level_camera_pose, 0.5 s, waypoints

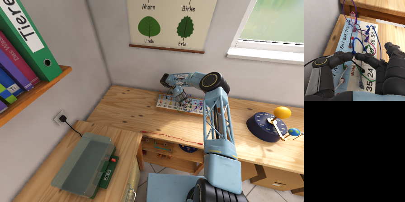R 323 813 835, 73 68 -8, -8 -4 -100, 4, tips 0 -16 159, 30 95 176, 0 11 161, -30 95 177. Base. Camera 931, 0 72 70, 100 0 0
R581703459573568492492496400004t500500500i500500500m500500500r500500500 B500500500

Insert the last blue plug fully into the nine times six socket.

R584712464576564492488502401000t500515490i500501500m500476483r500500499
